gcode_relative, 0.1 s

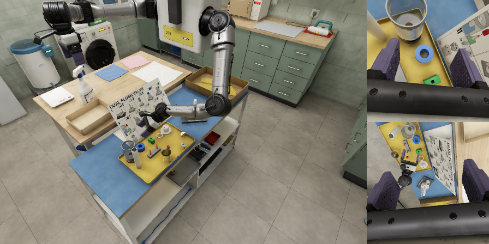R 596 -136 620, 4 3 -100, -8 -100 -4, 94. L 447 31 176, 68 -39 -63, -50 -87 0, 76. Base. Camera 912 732 1012, -55 -46 -69, -64 77 0

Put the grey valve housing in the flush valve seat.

T2 G91 G1 X22.1 Y-2.7 Z-2.5 A-0.2 B0.1 C3.3 S88.4
